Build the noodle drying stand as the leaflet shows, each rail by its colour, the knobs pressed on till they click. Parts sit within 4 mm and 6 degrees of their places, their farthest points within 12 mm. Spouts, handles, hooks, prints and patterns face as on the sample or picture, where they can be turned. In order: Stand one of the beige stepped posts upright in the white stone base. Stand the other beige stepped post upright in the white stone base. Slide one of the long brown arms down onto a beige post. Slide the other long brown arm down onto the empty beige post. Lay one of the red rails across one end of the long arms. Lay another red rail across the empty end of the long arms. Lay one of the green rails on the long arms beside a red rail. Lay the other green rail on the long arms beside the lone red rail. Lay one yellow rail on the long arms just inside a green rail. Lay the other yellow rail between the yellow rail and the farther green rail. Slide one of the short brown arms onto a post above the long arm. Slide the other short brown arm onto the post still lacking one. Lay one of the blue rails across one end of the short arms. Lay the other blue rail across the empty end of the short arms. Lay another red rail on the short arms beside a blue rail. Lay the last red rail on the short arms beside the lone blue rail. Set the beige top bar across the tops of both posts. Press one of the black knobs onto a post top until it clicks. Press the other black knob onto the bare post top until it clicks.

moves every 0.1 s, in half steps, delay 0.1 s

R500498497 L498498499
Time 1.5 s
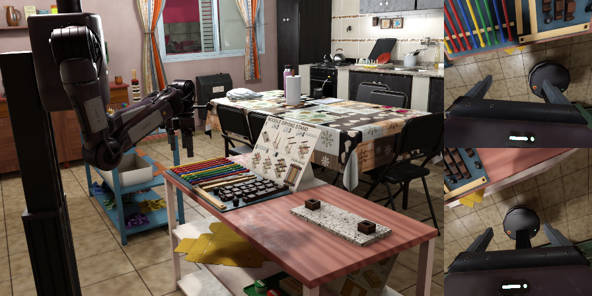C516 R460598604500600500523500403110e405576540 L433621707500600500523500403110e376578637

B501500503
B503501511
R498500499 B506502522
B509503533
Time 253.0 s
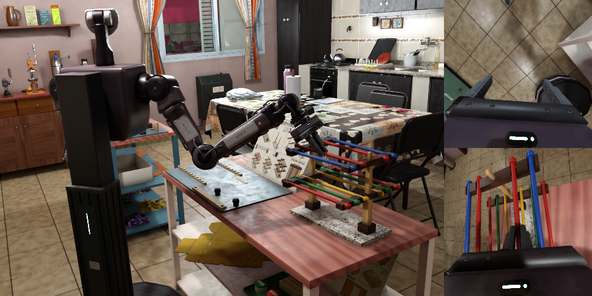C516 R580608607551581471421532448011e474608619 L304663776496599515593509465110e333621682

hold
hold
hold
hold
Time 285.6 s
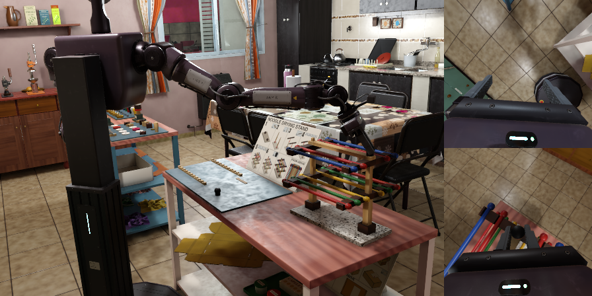C516 R614600584550585480464499407028e500553619 L304634776496599515593509465110e333592682

hold
hold
R497502500500500500519
hold
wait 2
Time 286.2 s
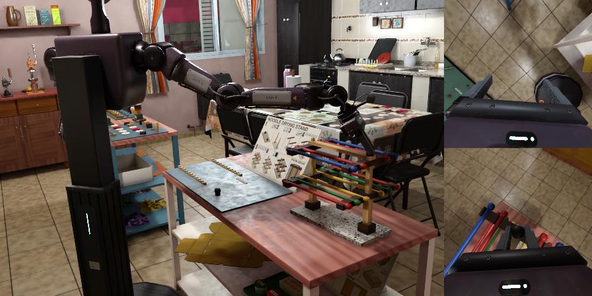C516 R614600584550584480464499407028e500553619 L304634776496599515593509465110e333592682

hold
hold
R496496499
hold
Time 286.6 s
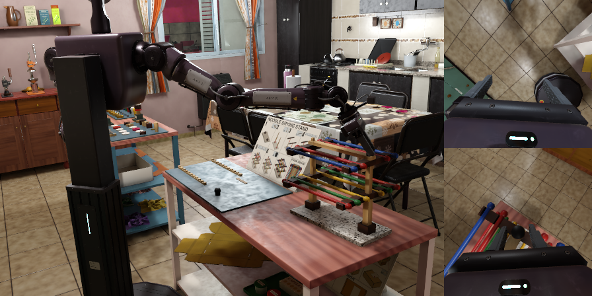C516 R614601584550585480464499407047e500553619 L305634776496599515593509465110e333592682

R496486499
R496470499
R496458499
R496452502
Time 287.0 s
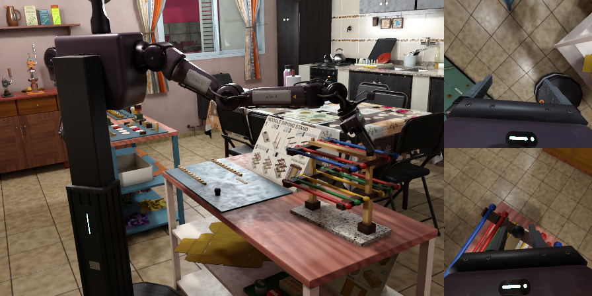C516 R614597584550584480464499407047e499554619 L305634776496599515593509465110e333592682

R491454513
R483460530497498500500
R475470544494498501500
R472480552493498500500
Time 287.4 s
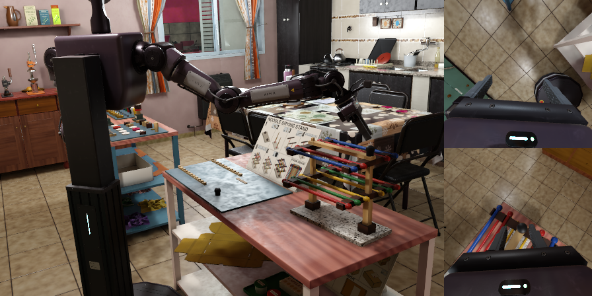C516 R611587591550584479465497406047e497559621 L305634776496599515593509465110e333592682

R469490556493496500500
R464496563493496500500
R459502567494496501500
R454508570494494501500
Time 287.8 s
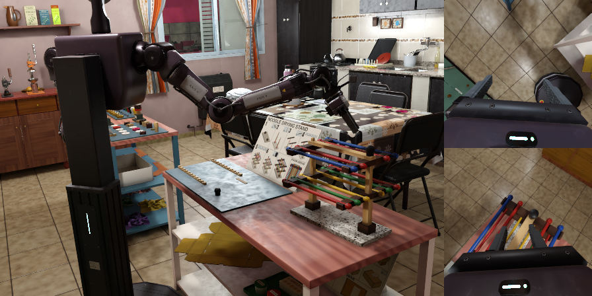C516 R605586603550583476467492406047e492566623 L305634776496599515593509465110e333592682

R450512575493494500500
R445516579493494500500
R441520578494492501500
R435524579494492501500
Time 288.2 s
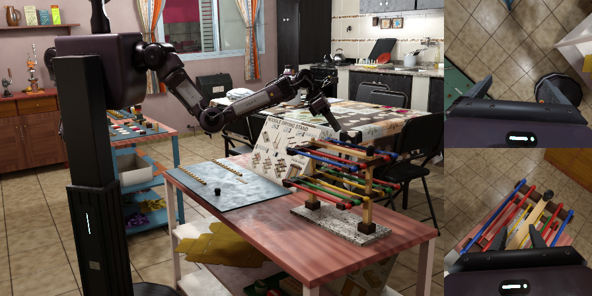C516 R594589620552581474472487405047e482575623 L304634776496599515593509465110e333592682

R432528577496492499500
R429532574497490500500
R428534571498490503500
R425538569498490503500
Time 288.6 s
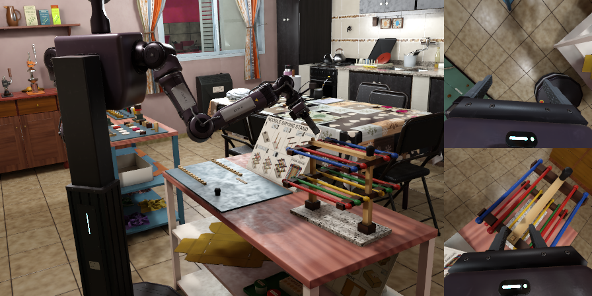C516 R579596638553581474479484404047e471581620 L304634776496599515593509465110e333592682

R423542565498488503500
R422546562499488504500
R422546559499488504500
R420548555499488504500
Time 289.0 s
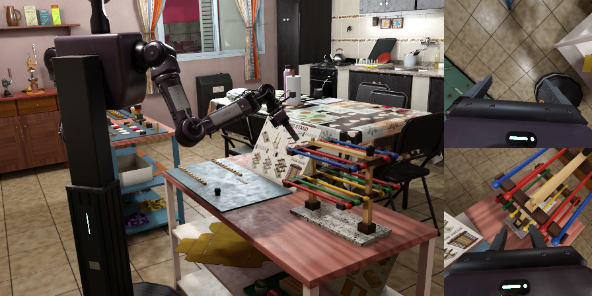C516 R560607654553582478489481402047e461582612 L304634776496599515593509465110e333592682

R418552552500488507500
R419552550502486507500
R417552549502486507500
R416554548502486507500
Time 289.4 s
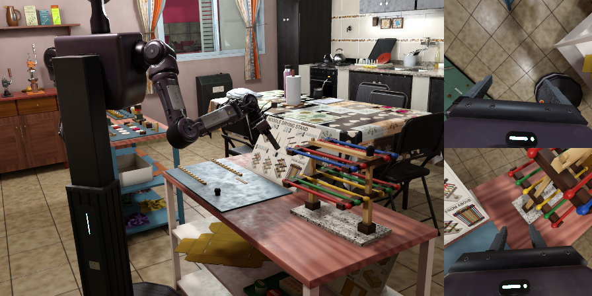C516 R541619666551584484499482402047e455581606 L304634776496599515593509465110e333592682

R415554545504486508500
R415554542506484509500
R412556540506484509500
R412556540507484508500e495490479
